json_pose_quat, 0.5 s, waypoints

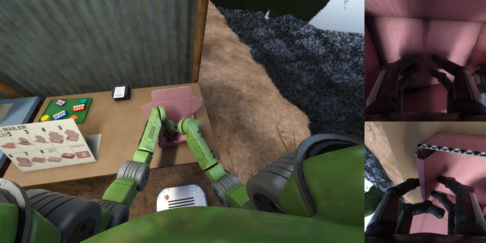R 507 -155 62, 44 -31 -84, -5 93 -37, 20, tips 19 -5 139, 18 32 148, -18 20 147, -18 22 97. L 497 4 21, 1 -23 -97, 4 -97 23, 23, tips 19 20 147, 18 -19 147, -18 -20 146, -18 20 146. Base. Camera 98 -11 817, 52 -7 -85, -14 -99 0
{"right": {"position": [0.507, -0.155, 0.062], "rotation": [0.218, -0.069, 0.957, -0.180], "gripper": 0.020, "thumb": [0.019, -0.005, 0.139], "index": [0.018, 0.032, 0.148], "middle": [-0.018, 0.020, 0.147], "ring": [-0.018, 0.022, 0.097]}, "left": {"position": [0.497, 0.004, 0.021], "rotation": [0.118, 0.993, 0.018, 0.004], "gripper": 0.023, "thumb": [0.019, 0.020, 0.147], "index": [0.018, -0.019, 0.147], "middle": [-0.018, -0.020, 0.146], "ring": [-0.018, 0.020, 0.146]}, "base": [0.000, 0.000, 0.000]}

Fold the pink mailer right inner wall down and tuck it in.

{"right": {"position": [0.509, -0.154, 0.063], "rotation": [0.218, -0.065, 0.957, -0.180], "gripper": 0.003, "thumb": [0.019, 0.013, 0.131], "index": [0.018, 0.023, 0.149], "middle": [-0.018, 0.007, 0.143], "ring": [-0.018, 0.022, 0.098]}, "left": {"position": [0.494, 0.003, 0.013], "rotation": [0.123, 0.992, 0.019, 0.001], "gripper": 0.025, "index": [0.018, -0.021, 0.147], "middle": [-0.018, -0.025, 0.149], "ring": [-0.018, 0.020, 0.147]}}
